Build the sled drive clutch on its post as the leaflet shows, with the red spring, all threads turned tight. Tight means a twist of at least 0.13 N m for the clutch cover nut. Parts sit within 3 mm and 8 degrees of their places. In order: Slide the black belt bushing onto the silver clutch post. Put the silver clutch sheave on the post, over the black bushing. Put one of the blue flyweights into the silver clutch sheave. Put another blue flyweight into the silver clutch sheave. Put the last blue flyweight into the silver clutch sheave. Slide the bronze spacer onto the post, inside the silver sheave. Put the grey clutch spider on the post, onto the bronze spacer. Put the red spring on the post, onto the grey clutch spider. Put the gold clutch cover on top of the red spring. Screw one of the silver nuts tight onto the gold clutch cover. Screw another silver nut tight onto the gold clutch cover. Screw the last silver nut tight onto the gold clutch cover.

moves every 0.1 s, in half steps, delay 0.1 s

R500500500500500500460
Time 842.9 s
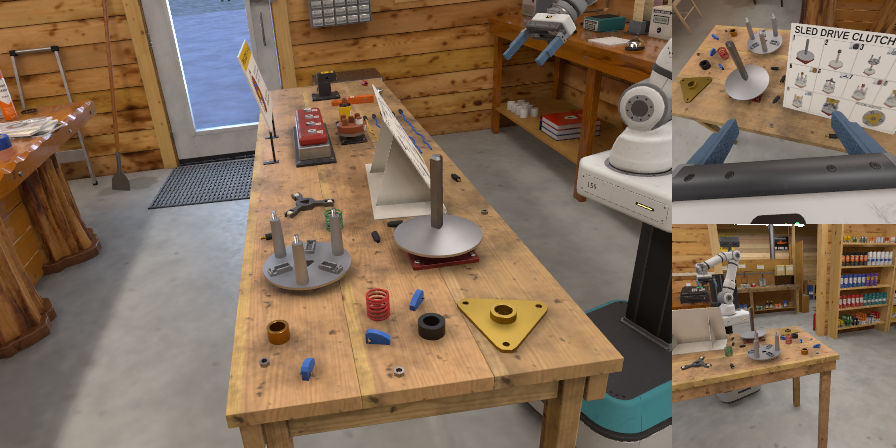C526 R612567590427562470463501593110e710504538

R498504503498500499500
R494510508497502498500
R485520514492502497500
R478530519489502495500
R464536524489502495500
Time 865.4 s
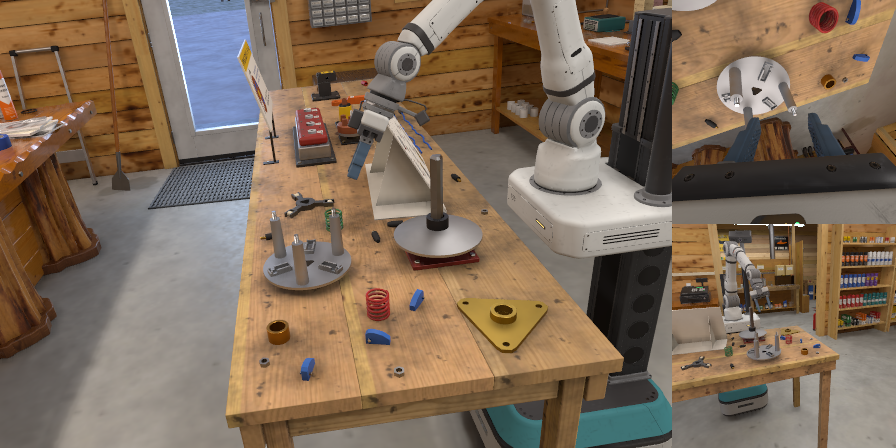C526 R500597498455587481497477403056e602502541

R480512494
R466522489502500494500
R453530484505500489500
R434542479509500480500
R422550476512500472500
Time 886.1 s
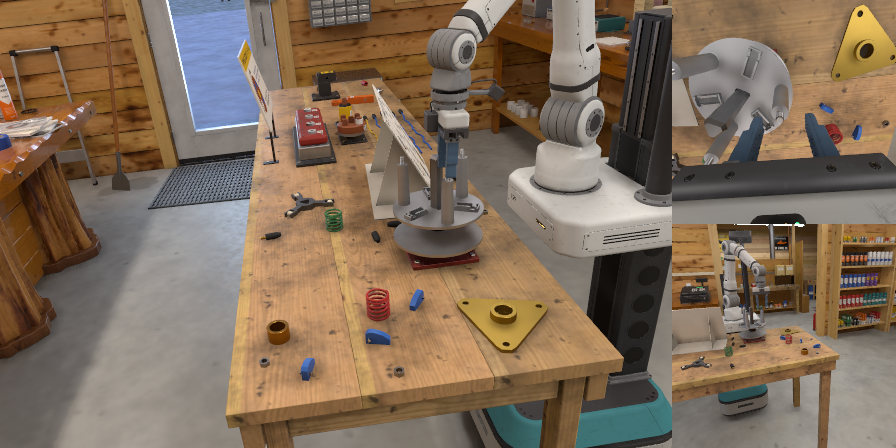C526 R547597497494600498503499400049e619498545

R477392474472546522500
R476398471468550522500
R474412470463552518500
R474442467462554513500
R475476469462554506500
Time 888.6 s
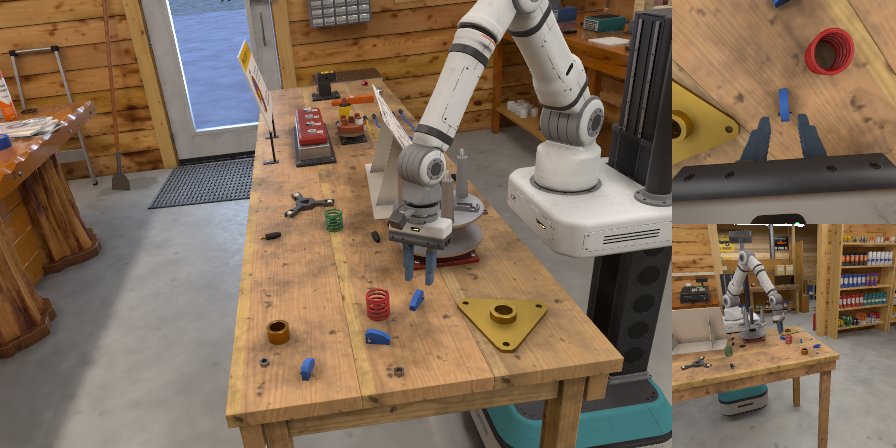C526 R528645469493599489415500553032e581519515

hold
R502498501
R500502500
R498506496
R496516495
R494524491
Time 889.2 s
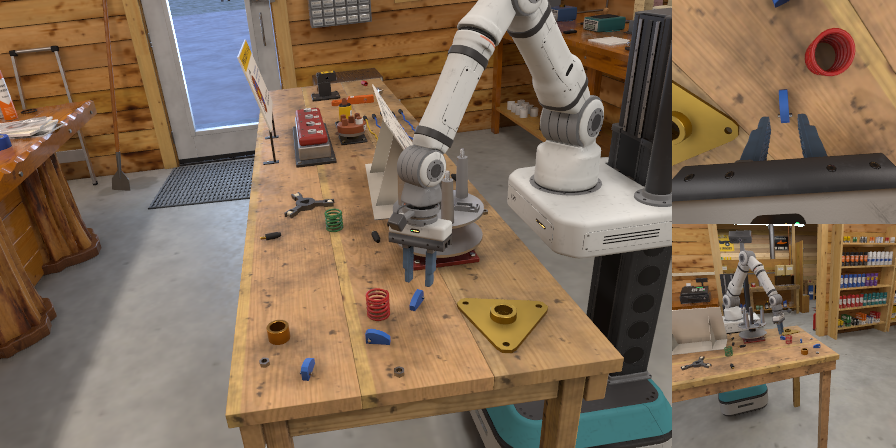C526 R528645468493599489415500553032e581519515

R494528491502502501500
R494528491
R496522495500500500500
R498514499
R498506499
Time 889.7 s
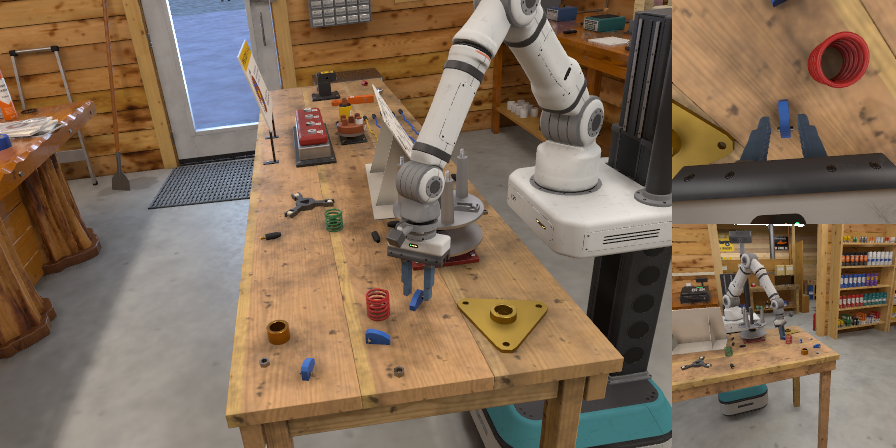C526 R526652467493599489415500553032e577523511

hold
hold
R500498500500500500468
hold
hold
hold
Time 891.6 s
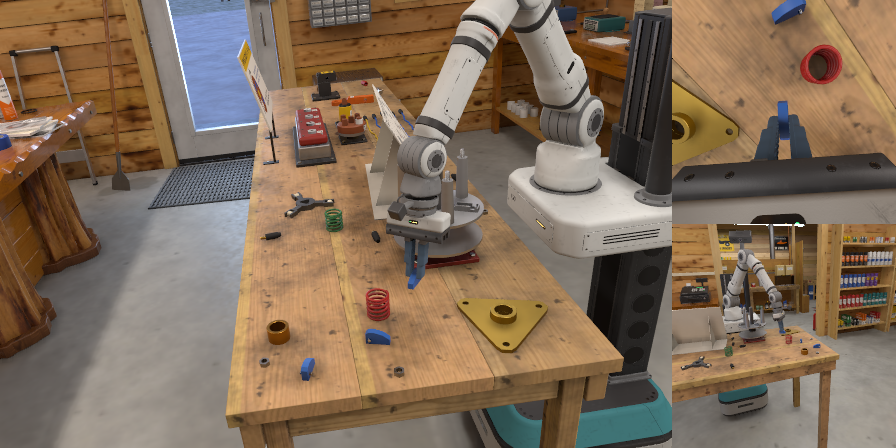C526 R526638468488598485413497550011e585515518

R496384538485482529500
R500390553488482528500
R502400567492484526500
R505412581497486522500
R510422594501490520500
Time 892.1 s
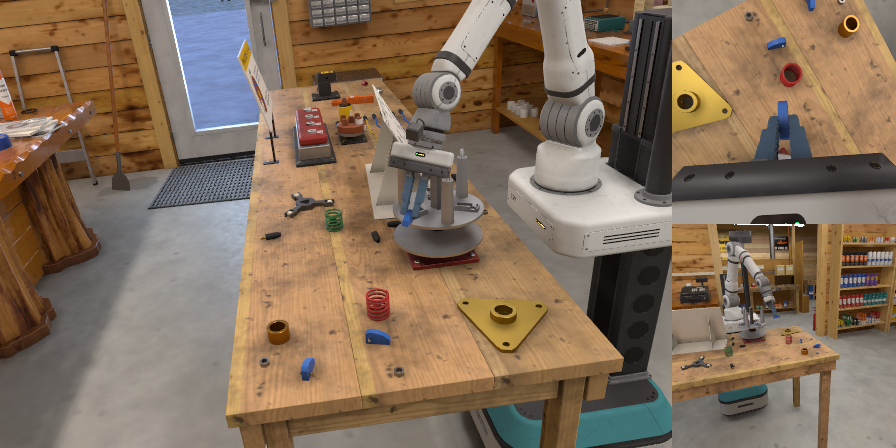C526 R525610479469590470409481537011e606501537

R518432605504492515500
R525438612508494510500
R530442615510496507500
R536444614513496506500
R540452608515496503500
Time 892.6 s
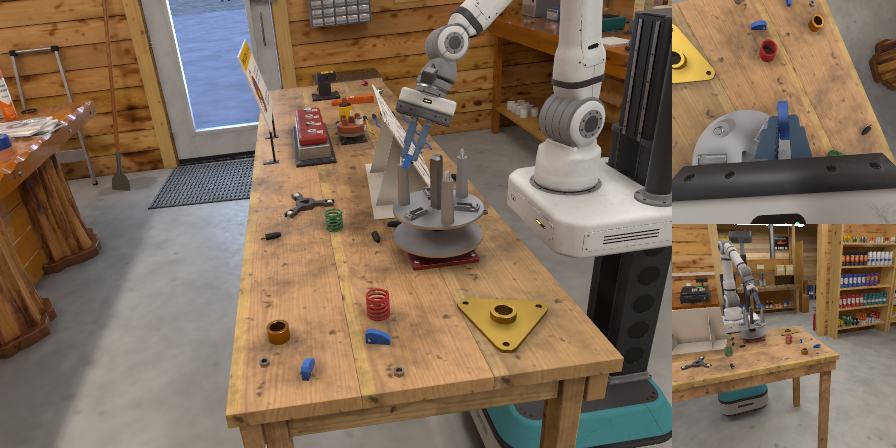C526 R530592507460587471410469530011e629496553

R541466599516494499500
R538492582516492491500
R535522565516488484500
R529556546518482478500
R522582532516478473500
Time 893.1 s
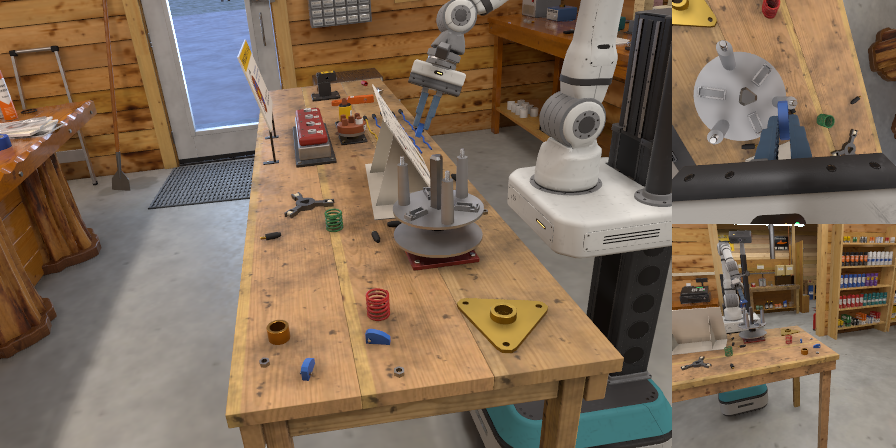C526 R540586530464591479407468519011e645497556

R515600517514476469500
R510606507512476469500
R508594503508478474500
R507574500506482477500
R504550501503488485500
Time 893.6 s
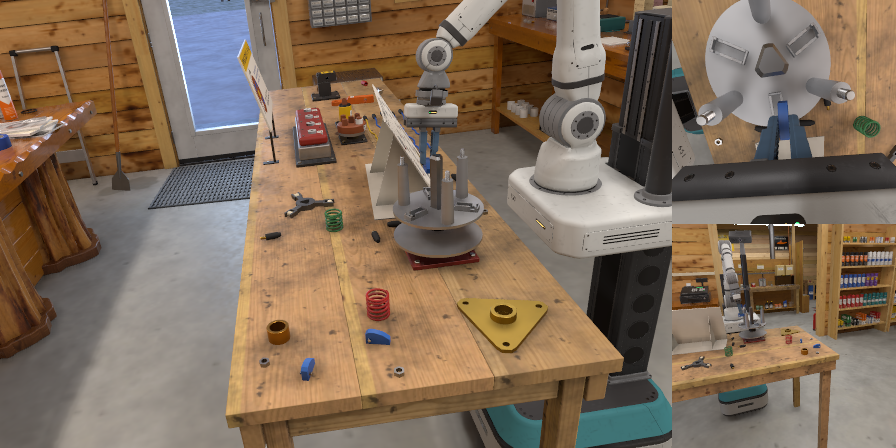C526 R543611535492599486400491496011e622497552

R503532499501494491500
R502514501501498496500
hold
hold
hold
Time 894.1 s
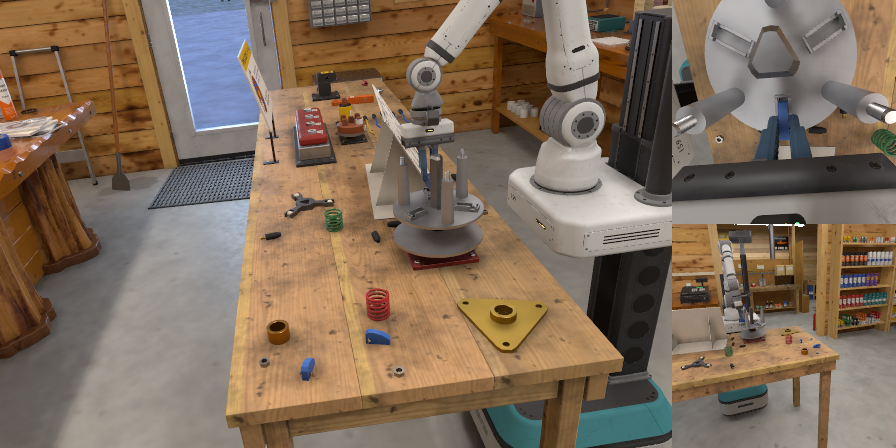C526 R544618535501599488400500490011e612498551

hold
hold
R498498499
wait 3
R503504499
R503510499
R503512499500502500500
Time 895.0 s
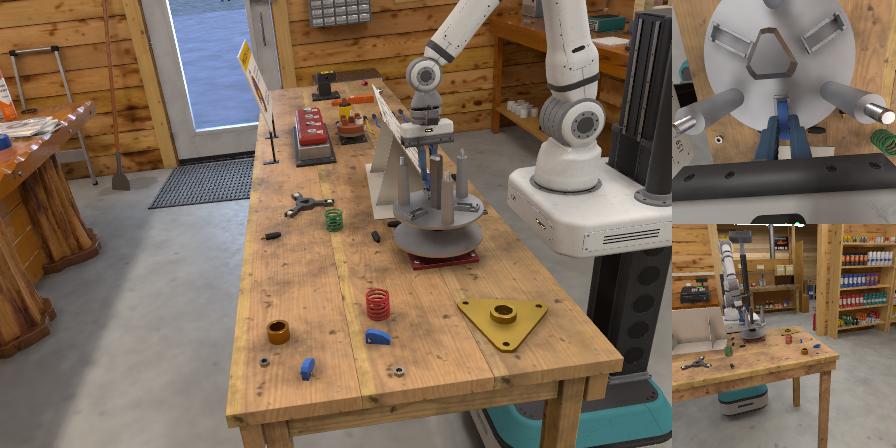C526 R544619535501599488400499490011e612498551

R502510501
hold
hold
hold
R501500498
hold
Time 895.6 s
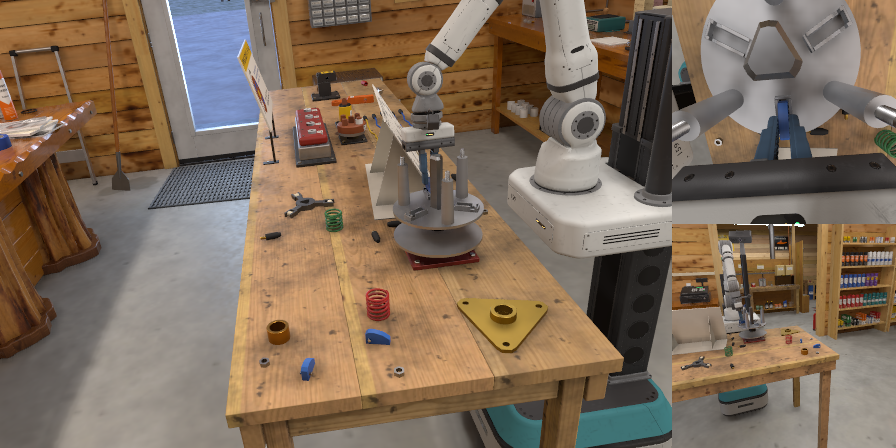C526 R544621535501599488400499491011e611499551

R500504500
R500508500
R500510500
R500510500
R500510500
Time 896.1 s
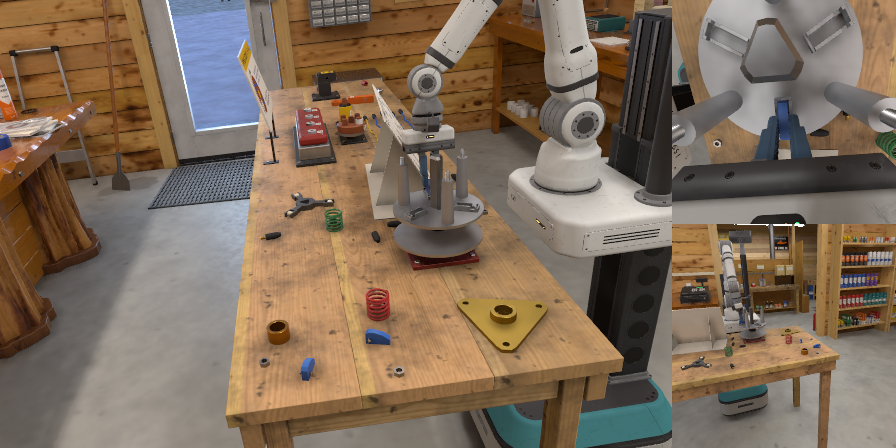C526 R544622534501599488400499491011e609499551

R500510500
R500508500
R500506500
R500500500
hold
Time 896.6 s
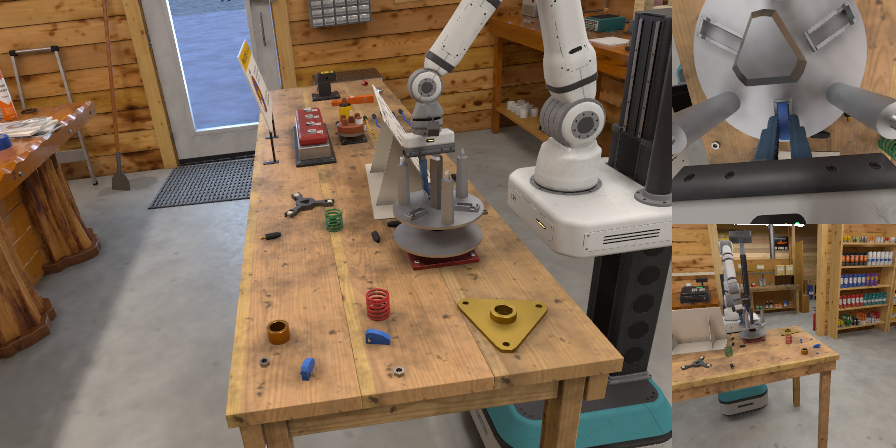C526 R544624534500599488400499491011e608499551

hold
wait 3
R500500500500500500512
hold
hold
hold
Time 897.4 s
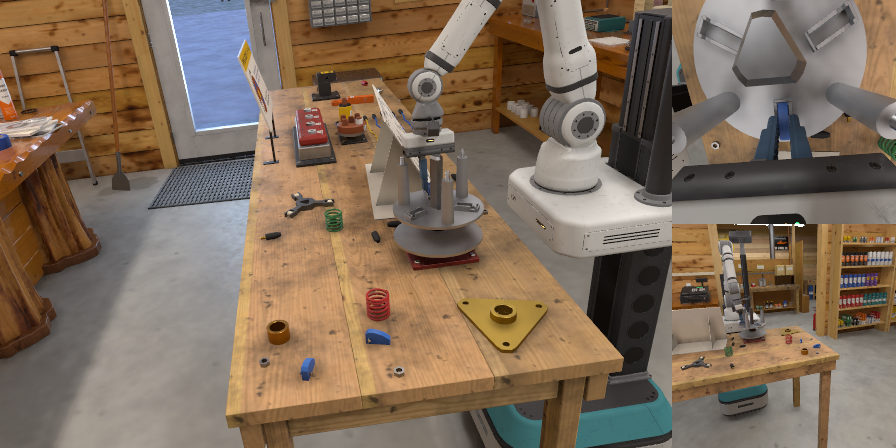C526 R544624534501599488400499491016e608499551

hold
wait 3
R502496501
R501492503
R501480503
R498468503
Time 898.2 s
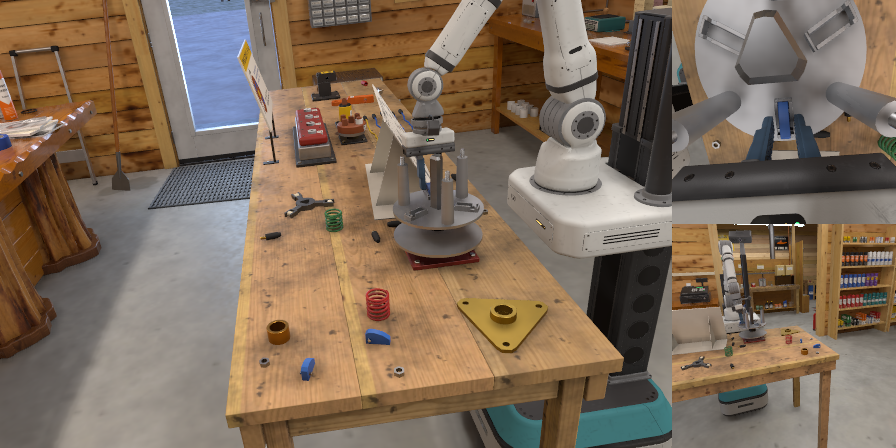C526 R544624535501599488400499491023e608499551

R499452504
R500438507
R497422505499498504500
R493412500500496507500
R484410489497492515500
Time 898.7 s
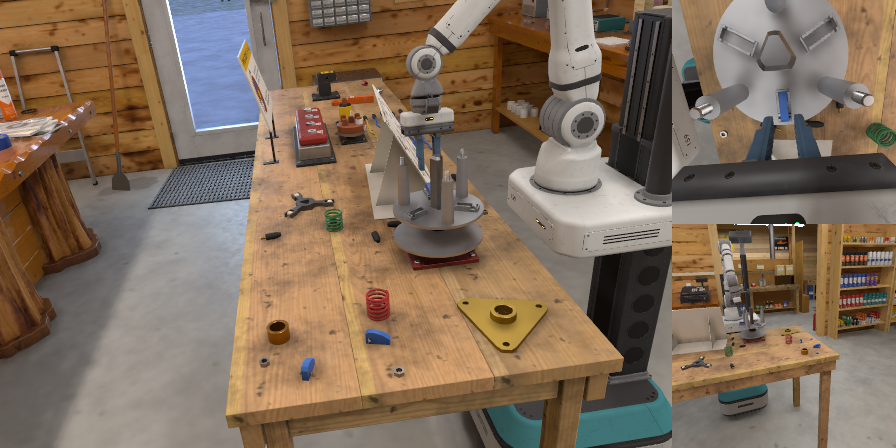C526 R544610536499599488400498491023e619497552

R475416476495486521509
R466432457496478527500
R457450439497472529500
R448474420496466531500
R441496409495462528500
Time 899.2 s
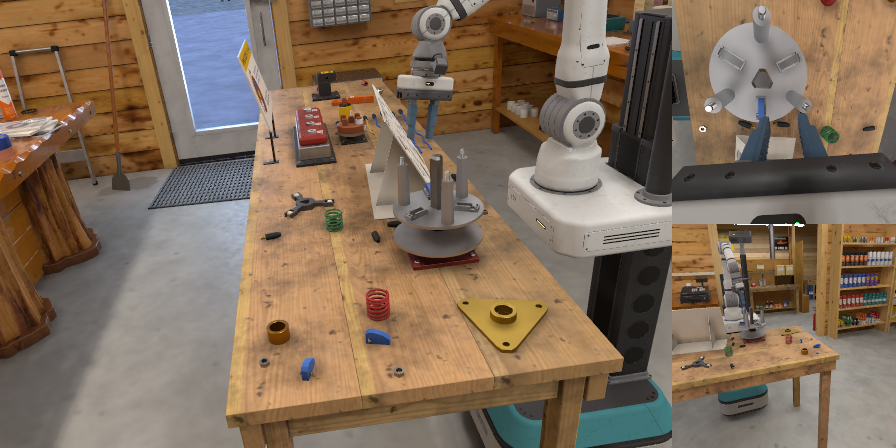C526 R537590527483597483405479476032e631496553

R441518399497462525500
R440536393498462520500
R442546390500462517500
R442550390501462516500
R446550388503462514500
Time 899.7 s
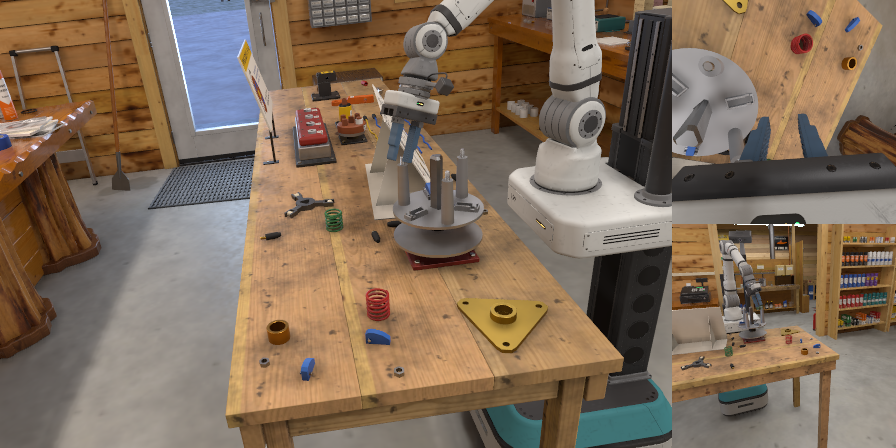C526 R523595501470592473425460448032e616498548

R449552387504464512500
R452552387503466509500
R455552386504466508500
R458556388507468505500
R463564395510468500500
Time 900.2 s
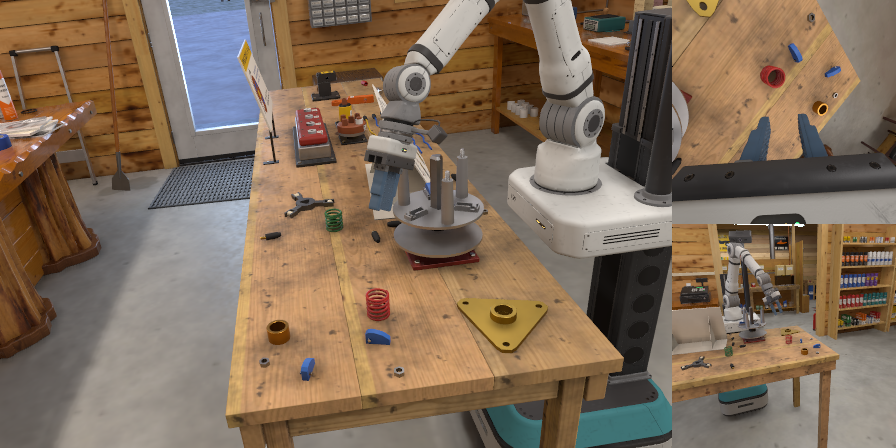C526 R510608472471590467449457426032e595506532

R468576405517470490500
R472586417522470481500
R480590430527474475500
R487588445529476472500
R493576461526482472500
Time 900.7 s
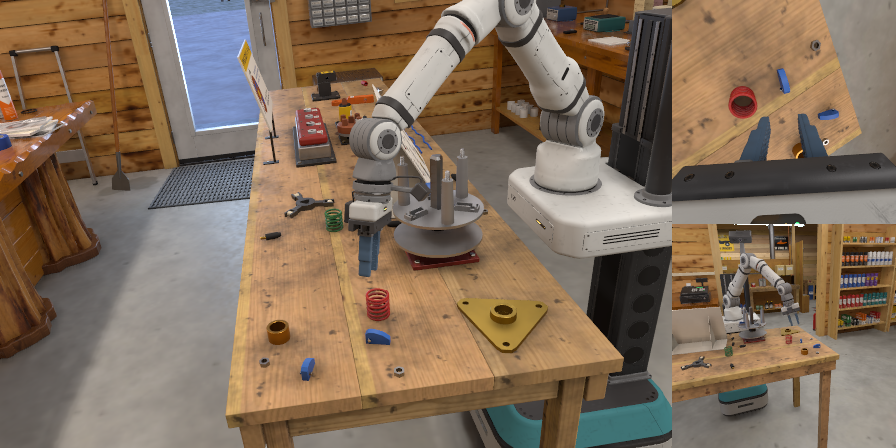C526 R503627448489597478468475409032e574526511

R497564473523486474500
R500544483515490481500
R501528488511492488500
R499510494
R498502499501500498500
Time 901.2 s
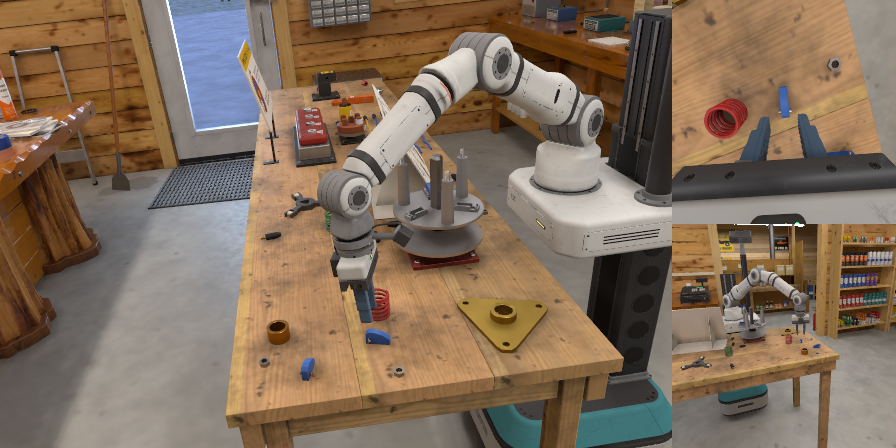C526 R502642441510599496477499403032e562549499

hold
hold
R503508499
R506516499500498500500
R509528497
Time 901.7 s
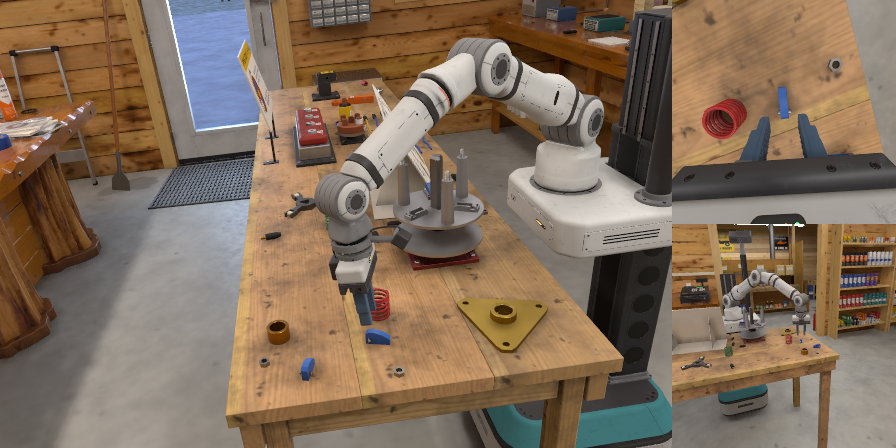C526 R502642441511599497477499403032e562550498

R512536496498498499500
R512538496
R509532497
R507522497
R506512499
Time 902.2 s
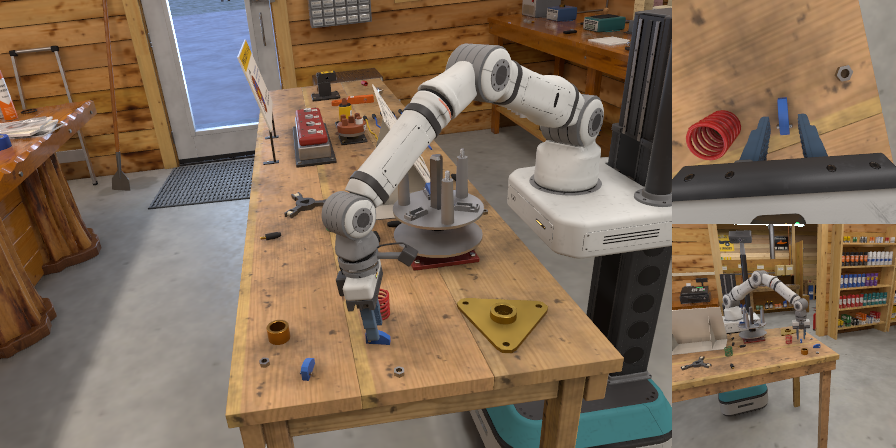C526 R504651440511599496478499402032e561553497

hold
hold
R500498500500500500468
hold
hold
hold
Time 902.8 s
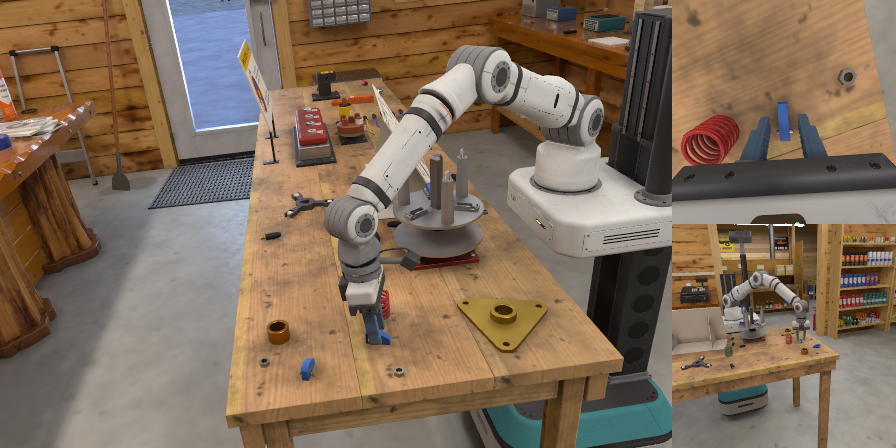C526 R505652440512599496478499402028e561553496

R500500500
hold
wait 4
R500498500
R500492500
R500482500
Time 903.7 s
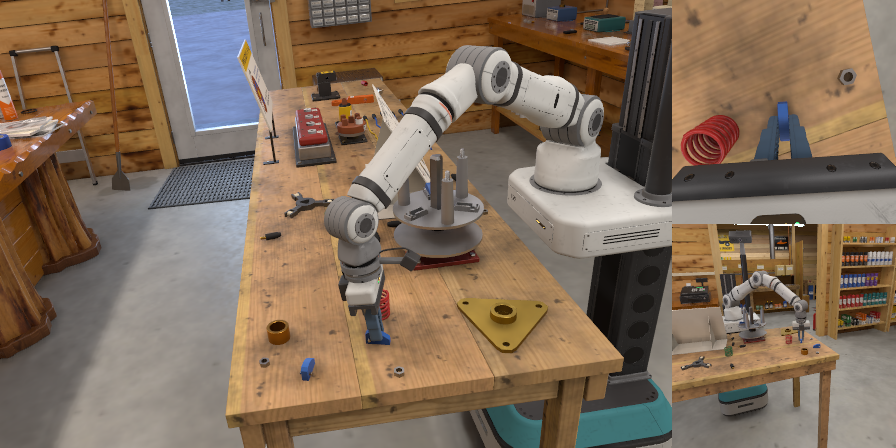C526 R505652440512599496478499402011e561553496

R501470503499498502500
R502456508495494507500
R504440515491490513500
R510428528486484520500
R517422543484478523500
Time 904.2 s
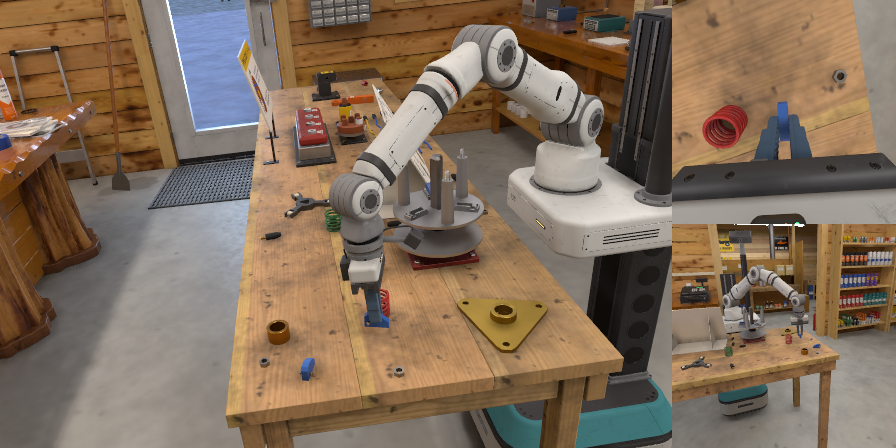C526 R505642442505600492484493402011e565545499

R521420561484472530500
R527420574485468536500
R532424588491466535500
R538430597497466532500
R541440606506466523500
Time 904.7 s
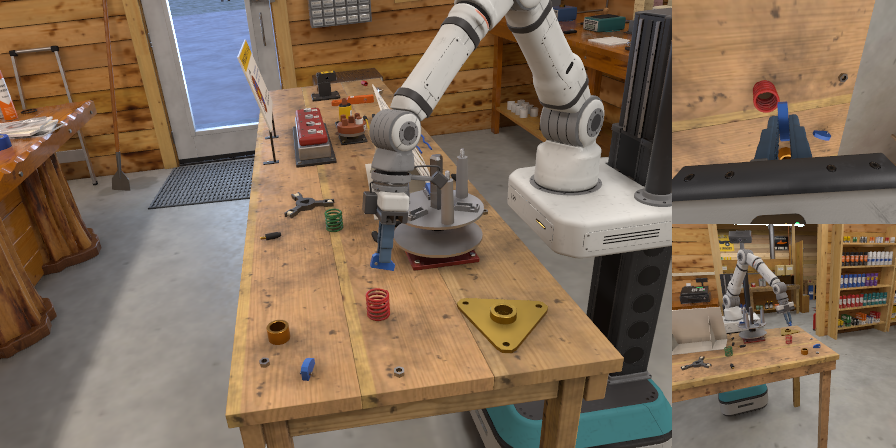C526 R511622460481596478514480403011e582517517

R546450609514466515500
R548468613523468499500
R551486613529468486500
R552504608531470475500
R549516602530474470500
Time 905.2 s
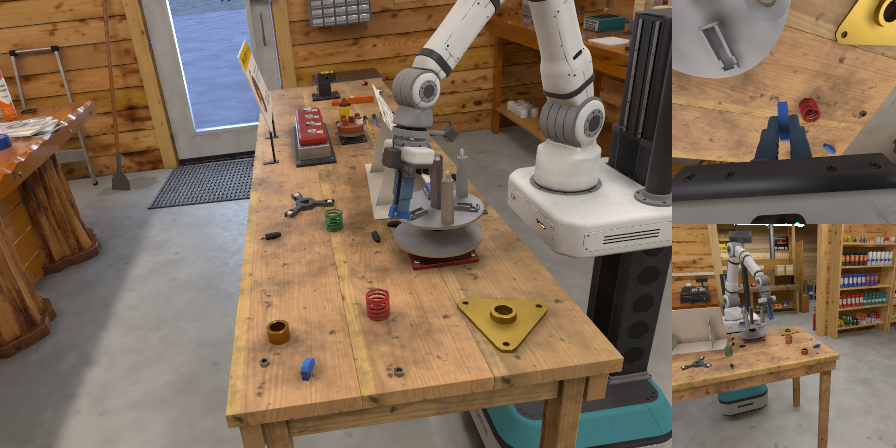C526 R523613489483598487544496410011e598504534

R541522584527478468500
R534524567522482469500
R524520546514488476500
R516512530509492484500
R509504516
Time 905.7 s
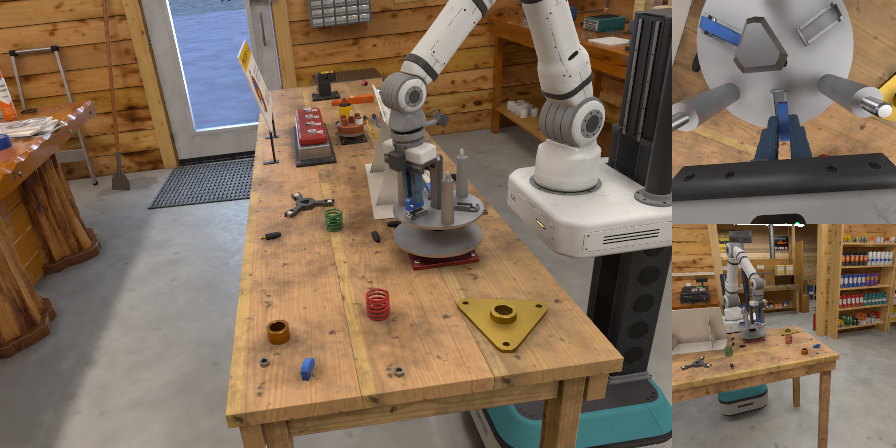C526 R532618507507600505557500418011e595505537

hold
hold
hold
R500504500501502498500
R499508502
R499508502502502501500
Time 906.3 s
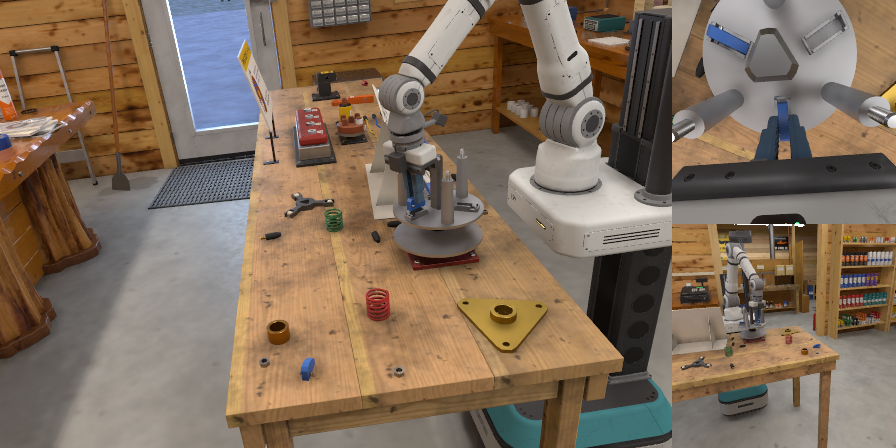C526 R533619508510599506558500418011e594505537

R499506502
hold
hold
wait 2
R501500498
hold
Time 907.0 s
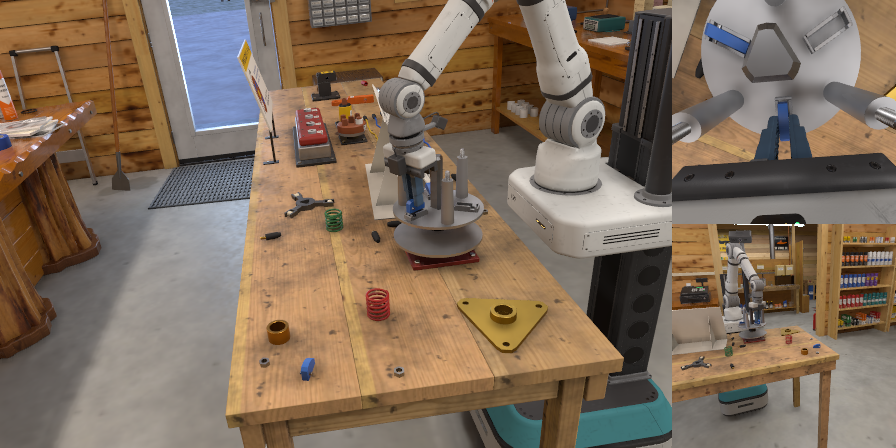C526 R532621509509599507557501418011e593506536

R501504498
R502506501
R502510501
R500510500
R500510500
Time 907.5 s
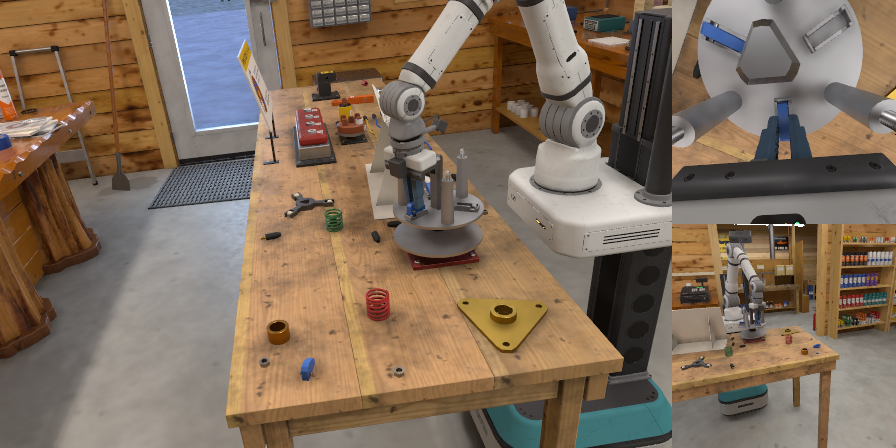C526 R533622509509599507557500418011e593506536

R500510500
R502508501
R500506500
R500504500
R500498500
hold
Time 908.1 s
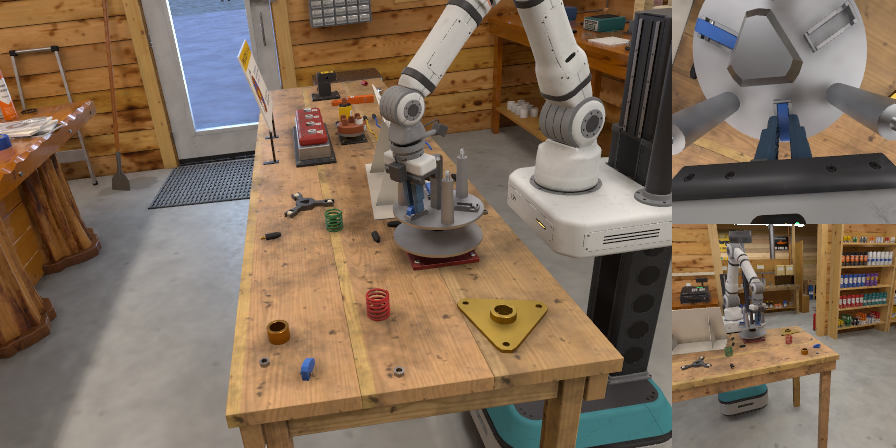C526 R532624509509599507557500418011e591507535

hold
hold
R500500500
hold
R500500500500500500512
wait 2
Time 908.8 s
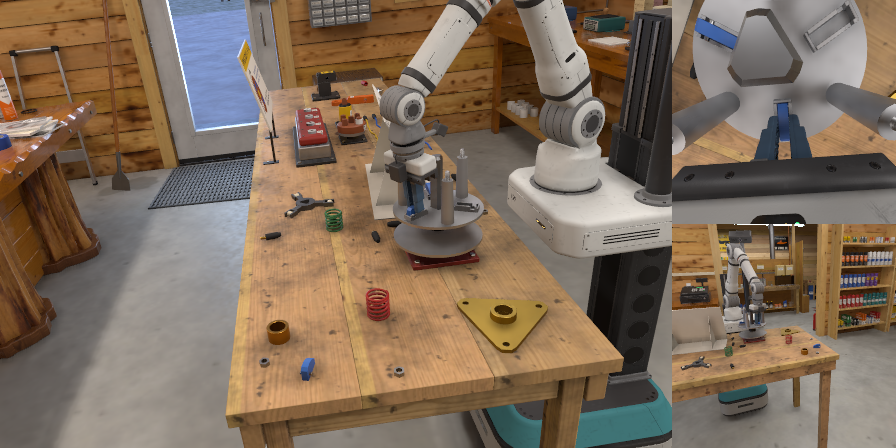C526 R532624509509599507557500418011e591507535

hold
hold
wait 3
R500496500
R500492500
R498482499
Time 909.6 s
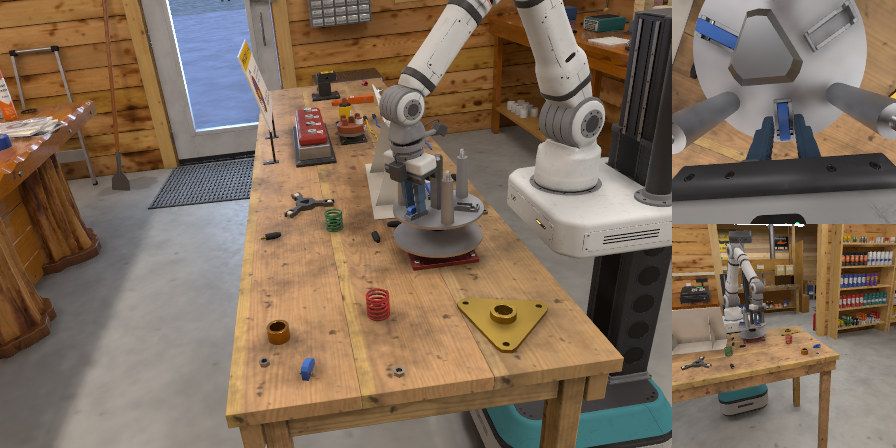C526 R532624509509599507557500418023e591507535

R497472498
R495456497
R495442497
R494430498
R489420502498500503500
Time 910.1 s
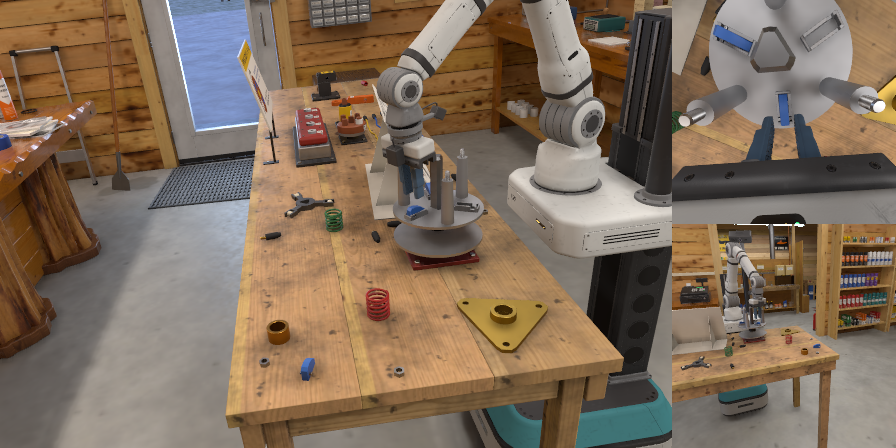C526 R532613508509599507557501418023e595505537

R484414513495498511500
R479414527494496520509
R477420547492494526500
R473428564494492530500
R468438585497490532500
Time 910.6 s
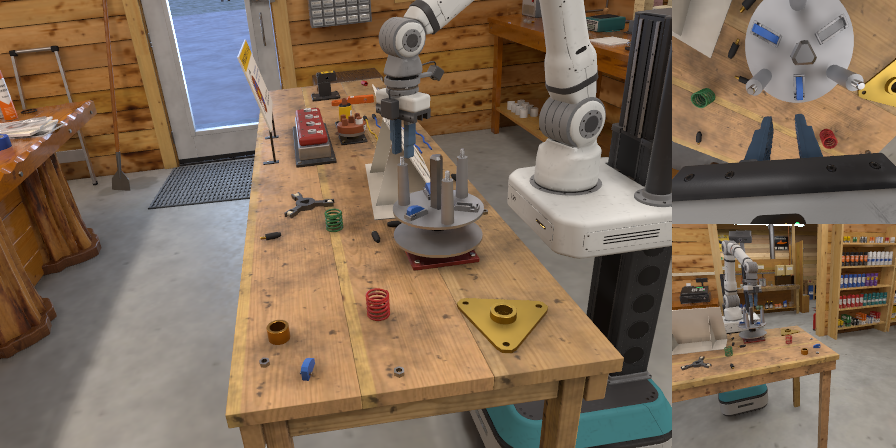C526 R526592515494600501560505420030e608499544

R466444598502490533500
R468454609507492529500
R471460616511492522500
R474466623514492515500
R475470624518494510500
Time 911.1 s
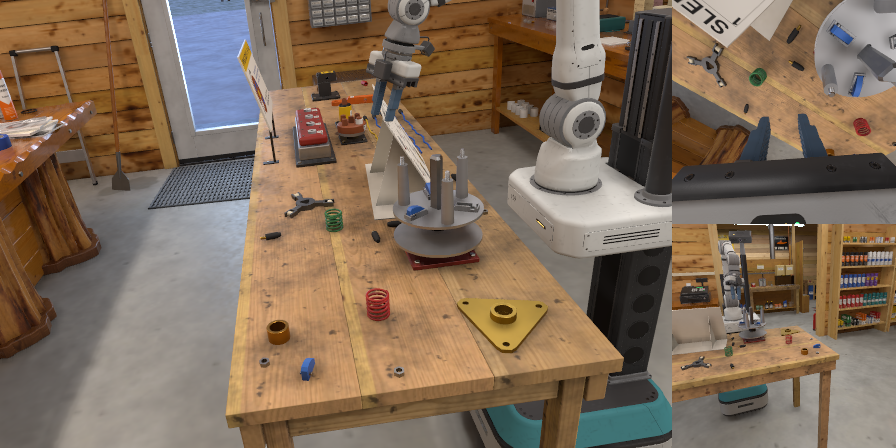C526 R518579542470595503563523426032e623497552

R479472626518494505500
R482472626519492504500
R483472627519492501500
R486474626520492499500
R489476626520492499500
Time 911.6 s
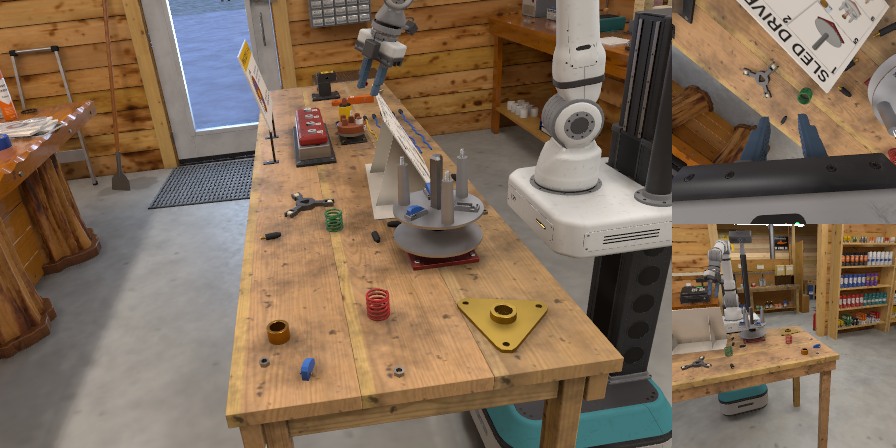C526 R513571574465592516566536435032e624497554

R492482625519490496500
R495488628518490495500
R496496629519490494500
R499506628519488494500
R503514626519488494500
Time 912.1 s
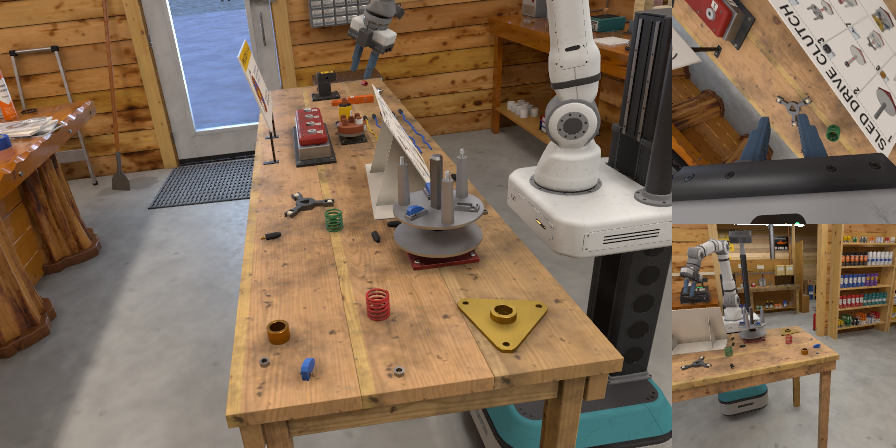C526 R511568607466590527573543448032e617497559

R503522626519488494500
R505526623519486494500
R506528615517488492500
R506526604515490493500
R504520585512490494500
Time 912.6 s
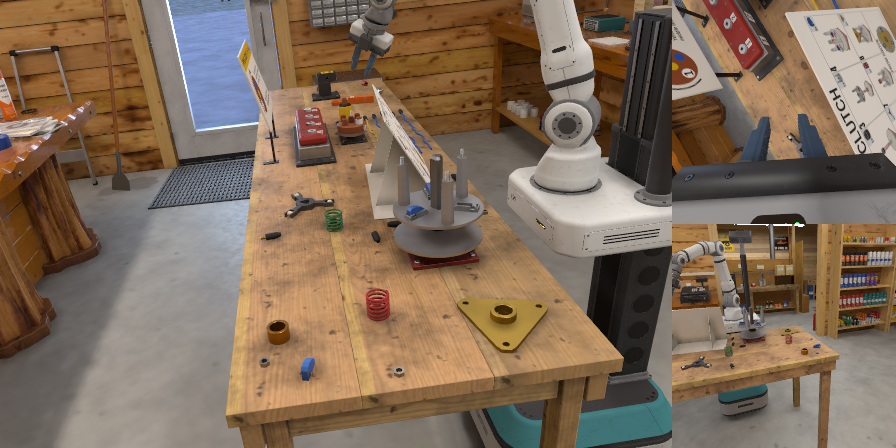C526 R512573638468587537581546463032e609500568

R505516567509492494500
R503510546507496497500
R502508528504498498500
R500504514
hold
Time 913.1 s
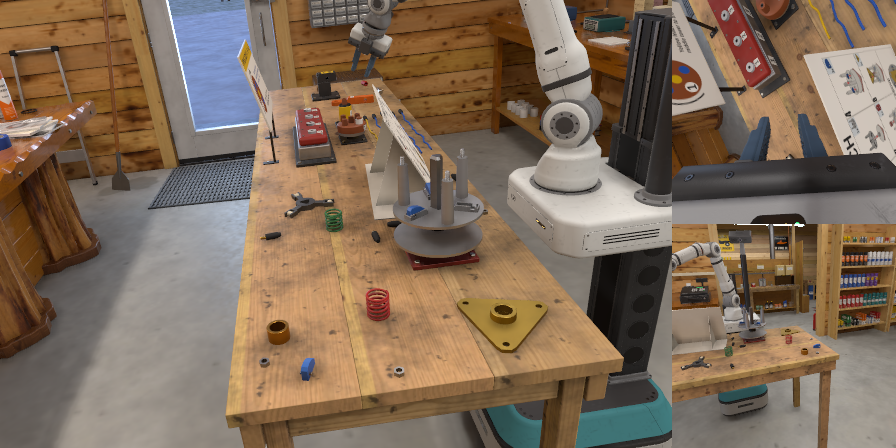C526 R513576651469586541584545470032e604502574

R500500500
hold
B499500500
B492500500
B480500500
B468500500
B462500500
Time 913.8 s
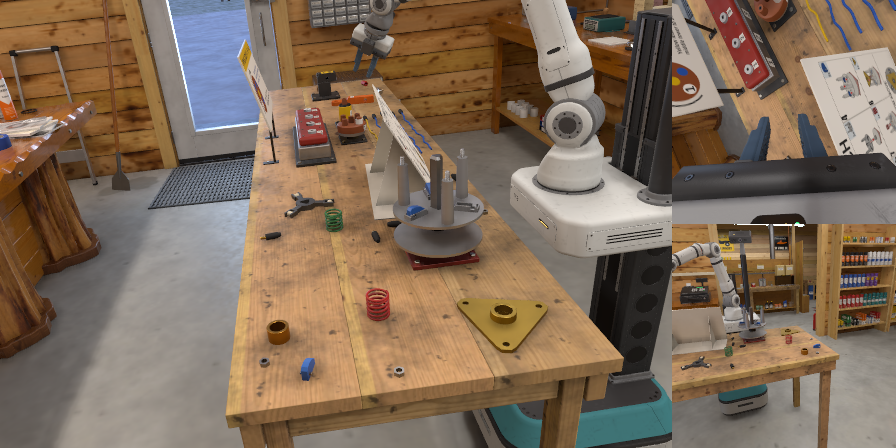C526 R516577652469586541584545470032e607503575

B464500500
B472500500
B485500500
hold
hold
